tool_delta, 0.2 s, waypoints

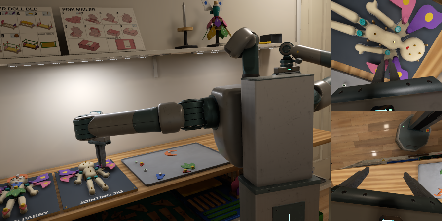R 647 245 1493, 0 100 0, -98 0 -19, 128. L -390 528 1427, 0 100 0, -83 0 55, 14. Base. Camera 1356, -1 18 98, 100 8 0

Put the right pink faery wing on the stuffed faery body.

R500500500 L500500506500500500498 B500500500
